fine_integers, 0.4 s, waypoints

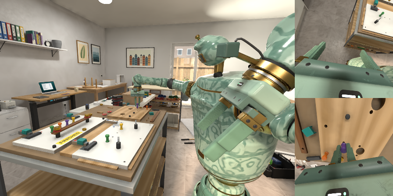R 444 -544 87, 0 0 -100, 100 -3 0, 16. L 369 372 254, 54 -22 -81, -38 -92 -1, 110. Base. Camera 520 610 376, -13 -97 -20, -99 13 2
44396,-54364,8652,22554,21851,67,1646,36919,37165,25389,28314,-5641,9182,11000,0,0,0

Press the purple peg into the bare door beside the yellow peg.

49114,-39892,11962,22553,21876,33,0,36949,37189,25374,28310,-5640,9177,11000,6,13,-3
